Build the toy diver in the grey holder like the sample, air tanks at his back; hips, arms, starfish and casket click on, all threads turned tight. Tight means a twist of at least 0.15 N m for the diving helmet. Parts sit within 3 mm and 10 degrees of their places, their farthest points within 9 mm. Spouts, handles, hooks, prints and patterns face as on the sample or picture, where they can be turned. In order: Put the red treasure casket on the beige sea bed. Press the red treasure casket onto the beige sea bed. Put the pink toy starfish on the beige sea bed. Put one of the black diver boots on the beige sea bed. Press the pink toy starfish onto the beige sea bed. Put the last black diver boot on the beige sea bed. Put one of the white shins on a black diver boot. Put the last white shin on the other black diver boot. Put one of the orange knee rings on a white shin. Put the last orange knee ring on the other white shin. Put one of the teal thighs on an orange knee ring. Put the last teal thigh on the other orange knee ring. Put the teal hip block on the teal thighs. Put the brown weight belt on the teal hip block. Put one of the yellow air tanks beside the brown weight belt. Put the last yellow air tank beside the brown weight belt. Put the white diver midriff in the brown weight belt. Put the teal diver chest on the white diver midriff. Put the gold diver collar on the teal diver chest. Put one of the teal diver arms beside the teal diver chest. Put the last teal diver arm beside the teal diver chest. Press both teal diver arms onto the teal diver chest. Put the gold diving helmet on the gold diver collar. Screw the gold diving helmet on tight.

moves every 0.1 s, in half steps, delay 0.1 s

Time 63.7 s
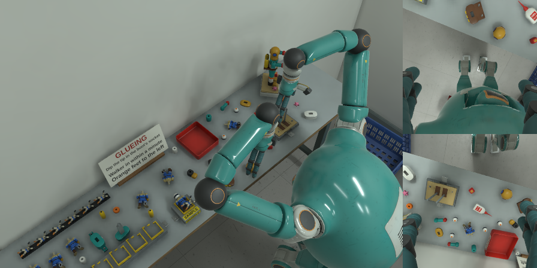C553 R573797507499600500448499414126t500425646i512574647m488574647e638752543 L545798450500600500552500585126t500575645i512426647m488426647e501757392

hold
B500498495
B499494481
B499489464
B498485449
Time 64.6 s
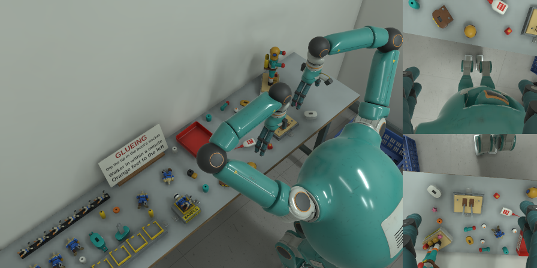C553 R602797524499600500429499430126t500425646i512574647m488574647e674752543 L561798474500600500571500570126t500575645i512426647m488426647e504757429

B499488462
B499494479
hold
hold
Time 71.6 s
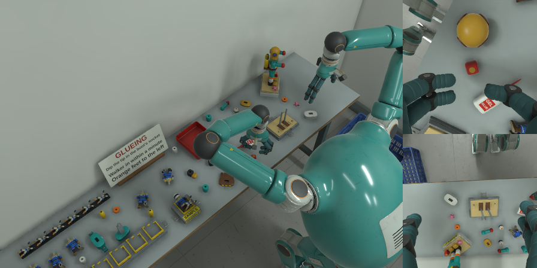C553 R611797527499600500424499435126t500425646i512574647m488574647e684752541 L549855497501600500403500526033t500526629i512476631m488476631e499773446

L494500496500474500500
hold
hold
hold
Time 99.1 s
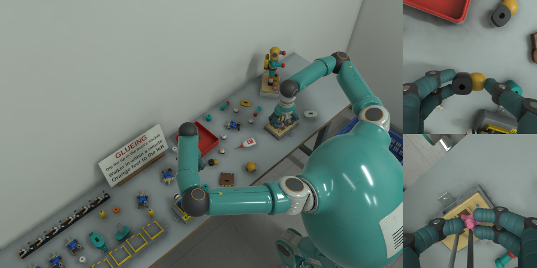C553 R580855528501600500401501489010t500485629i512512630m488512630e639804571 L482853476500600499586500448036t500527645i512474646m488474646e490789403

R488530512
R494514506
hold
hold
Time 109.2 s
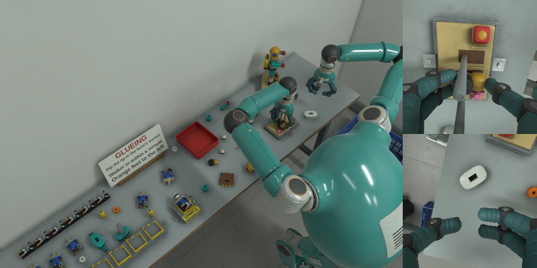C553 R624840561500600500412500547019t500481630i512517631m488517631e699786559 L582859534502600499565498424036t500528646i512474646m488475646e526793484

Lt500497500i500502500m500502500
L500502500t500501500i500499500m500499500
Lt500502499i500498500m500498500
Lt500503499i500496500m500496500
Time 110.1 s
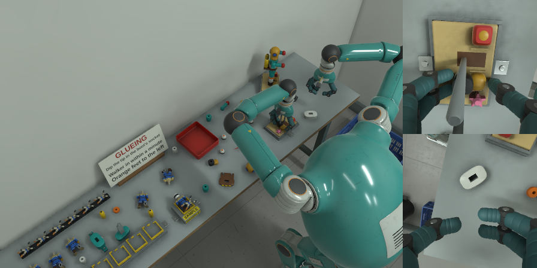C553 R624840560500600500412500547019t500481630i512517631m488517631e699786559 L582860534502600499565498424046t500533646i512470646m488470646e526793485

Lm500497501
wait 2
L496490498i500501500
L490480496500498500500
L478476488500490500500m500501500e482476484
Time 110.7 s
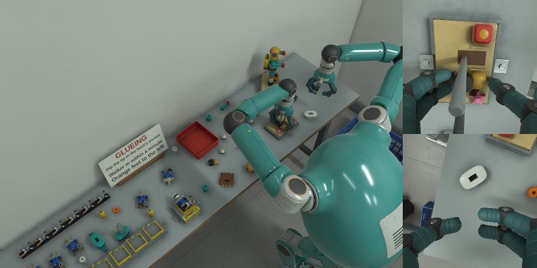C553 R624840561500600500412500547019t500481630i512517631m488517631e699786559 L580858534502600499566498425048t500533646i512468646m488467647e525792484

L466478481500484500500t500503500i500497501m500498500
L454486475500480500500
L444494469500476500500m500497500
L427496459498468500500
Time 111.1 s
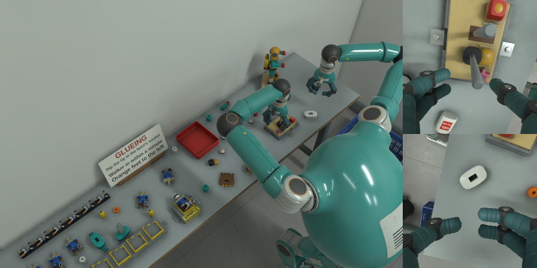C553 R624840561500600500412500547019t500481630i512517631m488517631e699786559 L572855529502600500575498433052t500536646i512466647m488466647e519789479

L411496451498460502500
L401496445500458502500
L399494443500456500500
L401494445498456500500e445490411
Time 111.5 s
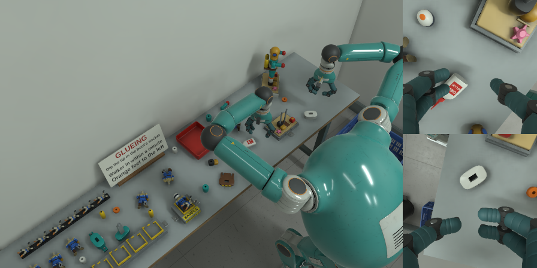C553 R624840561500600500412500547019t500481630i512517631m488517631e699786559 L553854518501600500591499459054t500536646i512465647m488465647e505788464

L401494445498456502500e455486411
L401494445500456502500e461488407
L399496445500456502500
L399498443498458500500
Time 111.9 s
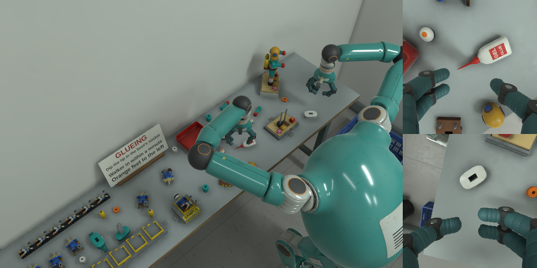C553 R624840561500600500412500547019t500481630i512517631m488517631e699786559 L531853506501600501600499492054t500536646i512465647m488465647e494785444

L401494445498458500500
L413494451500462502500
L427496459500468502500
L450498473500478502500
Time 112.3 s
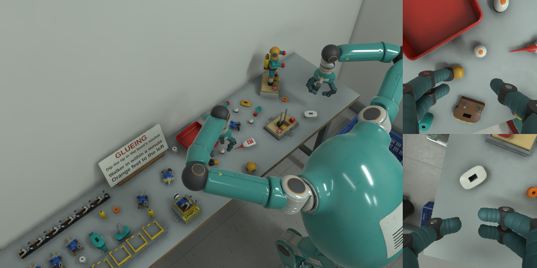C553 R624840560500600500412500547019t500481630i512517631m488517631e699786559 L510852494500600500597500522054t500536646i512465647m488465647e490786424

L470498484500486500500
L486500494e502492492
L496500498
hold
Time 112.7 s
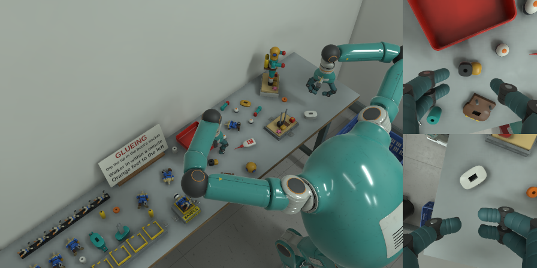C553 R624840561500600500412500547019t500481630i512517631m488517631e699786559 L504852491500600500595499531054t500536646i512465647m488465647e489785418

hold
L502510500
L502522502498502502500
L502538502
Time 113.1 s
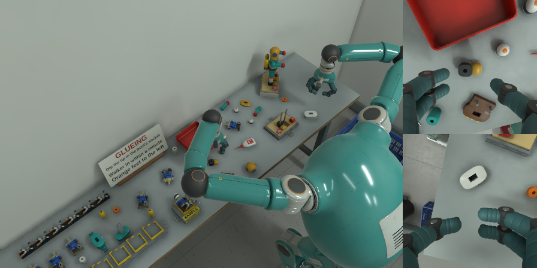C553 R624840560500600500412500547019t500481630i512517631m488517631e699786559 L505854491500600500595500530054t500536646i512465647m488465647e489786419

L500550502500504500500
L500550500
L500538500
L500526500
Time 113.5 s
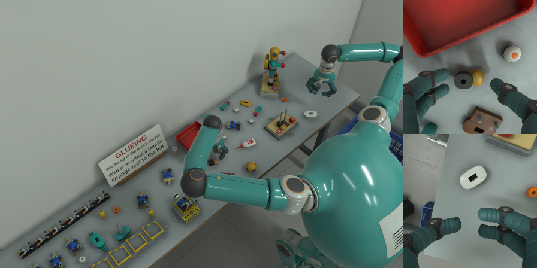C553 R624840561500600500412500547019t500481630i512517631m488517631e699786559 L505864491500600500596500529054t500536646i512465647m488465647e488790420

L500518500
hold
L500504500
hold
hold
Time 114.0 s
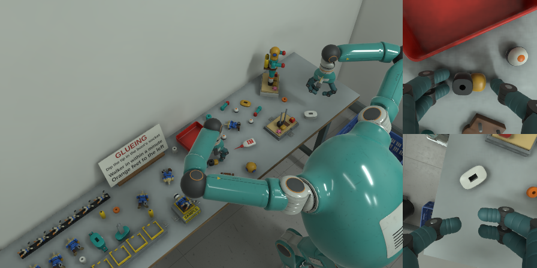C553 R624840560500600500412500547019t500481630i512517631m488517631e699786559 L505866491499600500596501529054t500536646i512465647m488465647e488791420

Lt500495500i500505500m500505500
hold
Lt500495500
Lt500495500i500505500m500505500
Lt500495500i500505500m500505500
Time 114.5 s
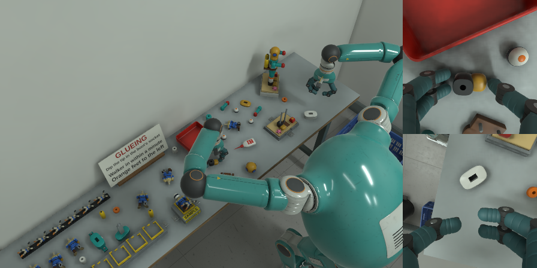C553 R624840560500600500412500547019t500481630i512517631m488517631e699786559 L504866491499600500596501529048t500532646i512467647m488467647e488791420

Lt500495500i500505500m500505500
Lt500495500i500505500m500505500
Lt500495500i500505500m500505500
Lt500499500i500505500m500501500
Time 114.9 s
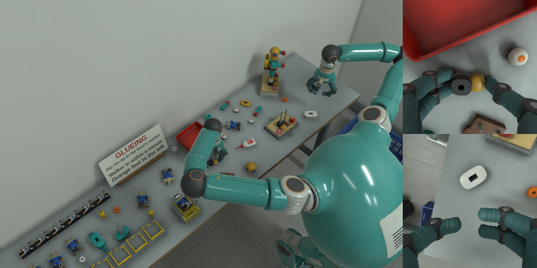C553 R624840560500600500412500547019t500481630i512517631m488517631e699786559 L505866491499600500596501529040t500528646i512470647m488471647e488791420

Li500502500
Lt500495498i500503499m500504499
Lt500491497i500506498m500507498
Lt500487496i500508498m500509498
Lt500489497
L502496500
L502488500i500508498
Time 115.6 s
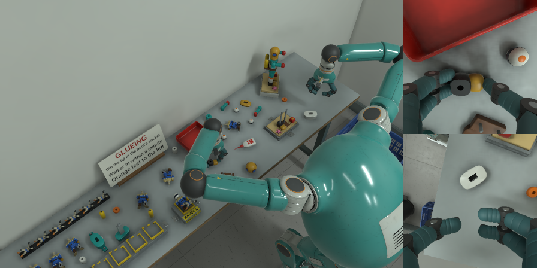C553 R624840560500600500412500547019t500481630i512517631m488517631e699786559 L504866491499600500596501529036t500525645i512473646m488471646e488791420

L500468500
L500448500
L500446500
L500458500
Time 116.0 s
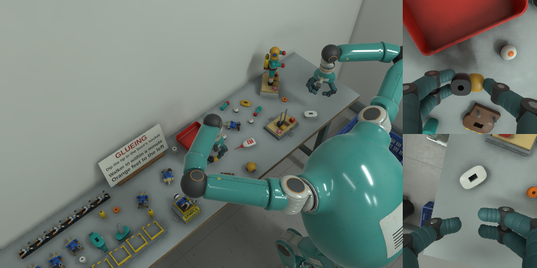C553 R624840560500600500412500547019t500481630i512517631m488517631e699786559 L505856491500600500596500529036t500525645i512473646m488472646e489787419

L500474500
hold
hold
hold
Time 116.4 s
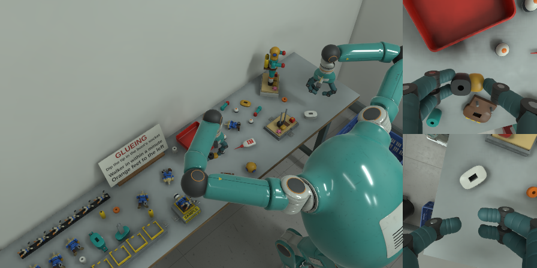C553 R624840561500600500412500547019t500481630i512517631m488517631e699786559 L505853491500600500596500529036t500525645i512473646m488472646e489786419

L510498506500504500500e502494510
L524494514500510500500e504488520
L544486525500518500500
L563480537500524500500
